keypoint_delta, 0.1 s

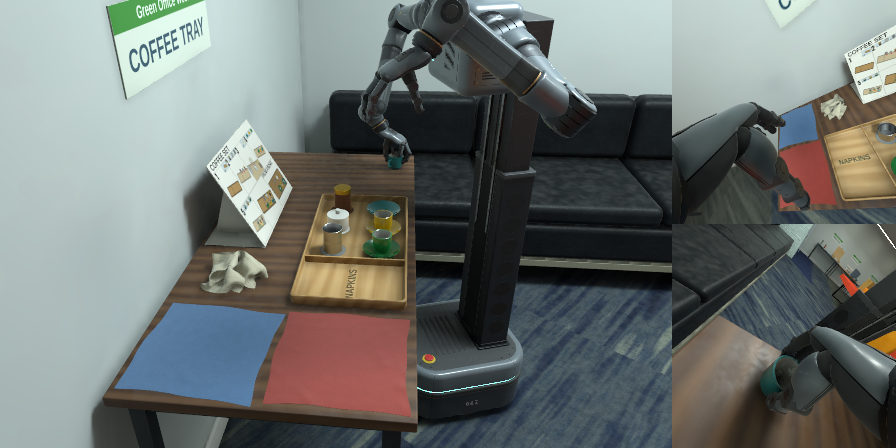R 221 828 2001, 0 100 0, 97 0 -26, 47, tips 17 13 123, 26 76 124, 6 77 124, -13 40 61. L 116 357 1134, 0 100 0, 98 0 20, 96, tips 17 13 122, 29 -106 123, 6 -107 125, -18 -107 121. Base. Camera 868, -1 49 87, 100 2 0

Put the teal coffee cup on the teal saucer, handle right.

R500496500514500496486500504t501514498i499494499m500492498r500500498 L500500500 B500500500
